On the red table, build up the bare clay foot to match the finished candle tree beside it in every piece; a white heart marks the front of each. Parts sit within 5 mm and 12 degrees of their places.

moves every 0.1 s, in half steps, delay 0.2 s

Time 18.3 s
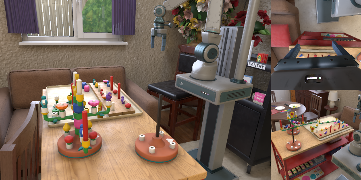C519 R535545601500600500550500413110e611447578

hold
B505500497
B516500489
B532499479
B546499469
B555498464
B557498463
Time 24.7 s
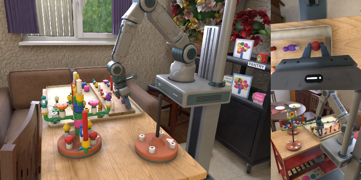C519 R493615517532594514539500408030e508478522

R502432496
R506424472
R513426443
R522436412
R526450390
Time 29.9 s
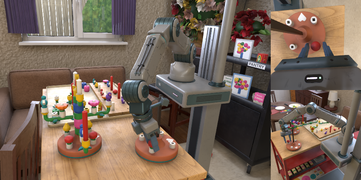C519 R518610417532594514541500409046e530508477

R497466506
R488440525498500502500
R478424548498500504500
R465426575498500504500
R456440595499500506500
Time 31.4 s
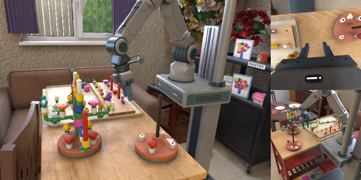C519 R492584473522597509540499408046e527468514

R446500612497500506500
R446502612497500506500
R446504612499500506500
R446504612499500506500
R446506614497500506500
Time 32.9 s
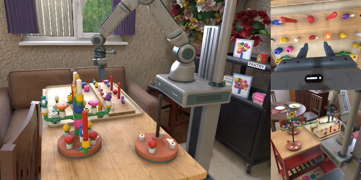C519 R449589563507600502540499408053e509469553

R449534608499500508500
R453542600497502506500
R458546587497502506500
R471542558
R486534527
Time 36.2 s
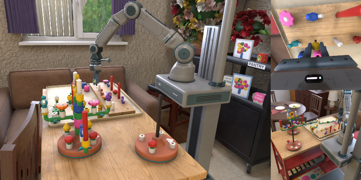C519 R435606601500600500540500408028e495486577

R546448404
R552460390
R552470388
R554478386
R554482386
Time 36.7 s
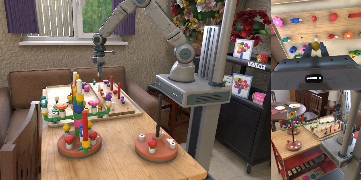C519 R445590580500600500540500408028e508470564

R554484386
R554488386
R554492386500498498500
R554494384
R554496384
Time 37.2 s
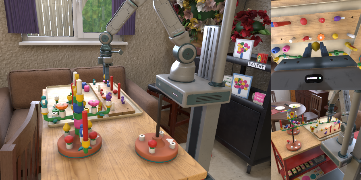C519 R459585550500600500540500408028e519461550

R554496386
R554498386
R554502386
R554504384
R554504384e525506446
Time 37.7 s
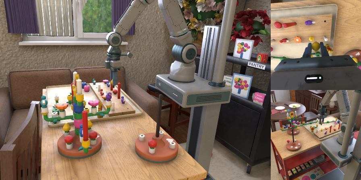C519 R473584519500600500540500408028e528458538

R554506386e525510444
R554508386
R552510386
R552512386498498500500
R554516386
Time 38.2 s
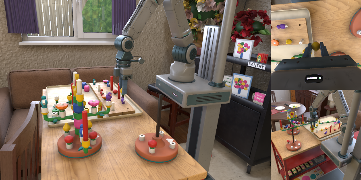C519 R487586488500600501540500409028e534460524

R554518386
R552522386
R552528390
R547538398
R542544409
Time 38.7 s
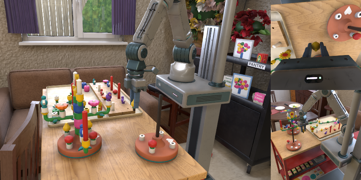C519 R501590458500600500541500409028e538467507

R527542440
R515534471
R503518492
R500506498
hold
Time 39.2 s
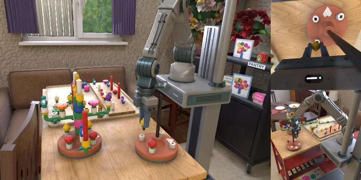C519 R510601438500600500541500409028e541478493

hold
hold
R498502500
R496504498
R494506496
R495508494
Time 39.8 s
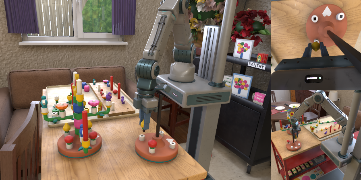C519 R510602438500600500541500409028e540479492

R496508496
R496510498500502500500
R496510498
R498510500
R500510500
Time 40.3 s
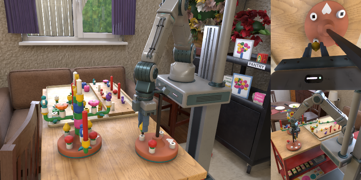C519 R509604437500600500541500409028e539481491

R500510500
R500510500
R500510500
R500510500
R500510500
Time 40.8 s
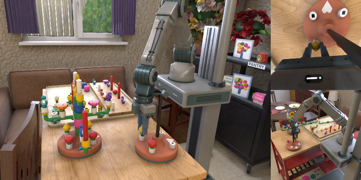C519 R509607437500600500541500409028e539483490

R500510500
R500508500
hold
R500502500500500498516
hold
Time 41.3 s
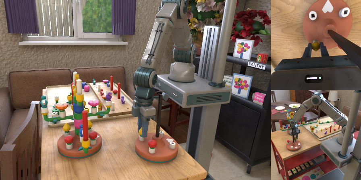C519 R509609437500600500540500409028e538484488

hold
hold
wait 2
R500482502
R500460504
R494432518
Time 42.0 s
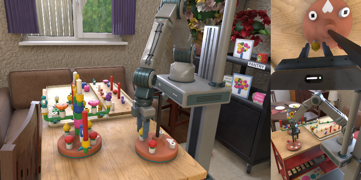C519 R509610437501600500540500409044e537485488

R491414539
R480412569502500498500
R474422594502500496500
R468438610502500496500
R466448617502500496500
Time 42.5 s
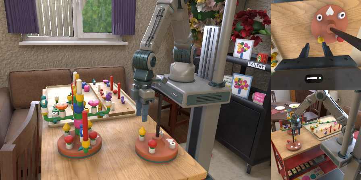C519 R507592444501600500541500409044e540472500

R465456621503500494500
R465462621503500494500
R465470623504500496500
R463476625504500496513
R463480625
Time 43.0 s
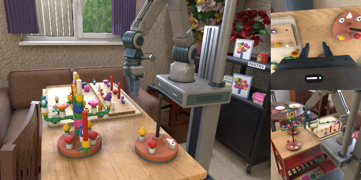C519 R498578475505600501540499409044e540459521

R463484627502502496500
R463490627505500494500
R463496625
R461502625502500496500
R463506625502502496500
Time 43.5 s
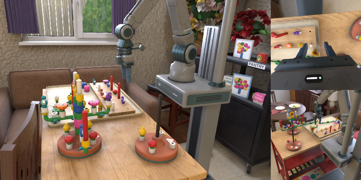C519 R488573509509600503540499408057e540454537

R463514625502502496500
R463522623502500496500
R463534621504500496500
R464544617504500496500
R467562608
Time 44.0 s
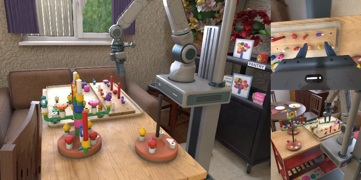C519 R479576542513599504540499408057e534455545

R470576598502500498500
R475592576e414556517
R482598551502500498500
R492580525
R497554510
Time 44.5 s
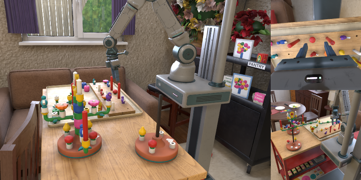C519 R471594569516599506540499408057e514465552

R500526502500500502500
hold
hold
hold
hold
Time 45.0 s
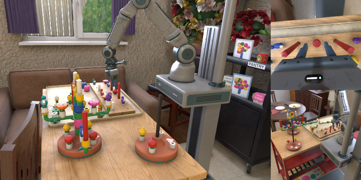C519 R470606573516598507540500408057e504473553

R500510498
R502522496
R502532496
R502534498
R500528500
R500518500
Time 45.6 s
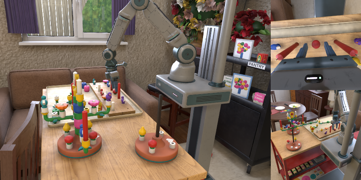C519 R470610572516598507540500408057e502475553

R500508498
hold
hold
R500500500500502500460
R500500500500502500460
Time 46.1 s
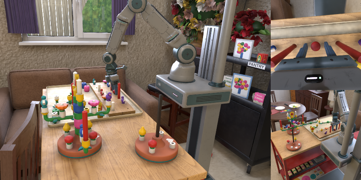C519 R470615572516598507540500408057e499478553

R500500500500500500460
R500500500500498500490
R500500500500500500490
R500500500500500500490
hold
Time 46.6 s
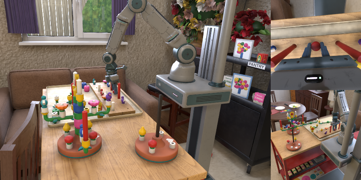C519 R470615572516598507539500408030e500478553

hold
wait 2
R500486502
R502470502
R502446500
R502426498
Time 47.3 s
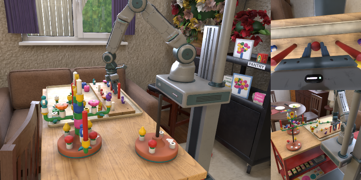C519 R470613572516598507540500408030e500477553

R513406493500496500500
R530398482500490500500
R555402467500482500500
R576414452500474498500
R588430439500470498500
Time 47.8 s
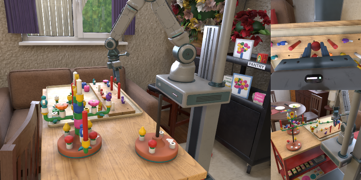C519 R474591570515599507544500410030e515464552

R590442431500470498500
R593450426502470498500
R591456420502468500500
R590462415500468500500
R586468409500468498500
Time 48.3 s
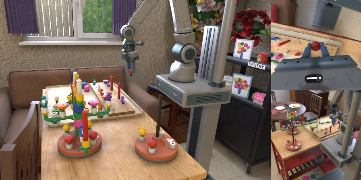C519 R497573552512598512566501425030e546450551

R582472405500468498500
R577476398498466498500
R571480394498466498500
R568486389500466498500
R560490385500466498500
